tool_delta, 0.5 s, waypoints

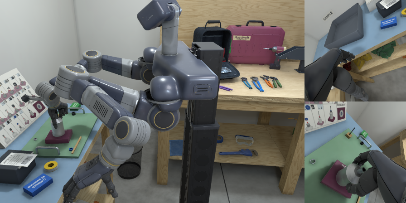R -455 593 1038, 0 100 0, -12 0 99, 51, tips 15 14 124, 24 81 126, 7 80 125, -10 43 56, -22 42 51. L -160 517 505, 0 100 0, 100 0 9, 96, tips 15 12 123, 21 -106 124, 4 -106 125, -13 -107 122, -28 -104 102. Base. Camera 699, 0 42 91, 100 -1 0

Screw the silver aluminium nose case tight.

R500499500500500499507t500497500i500503500m500503500r499500501l500500501 L500500500 B500500500
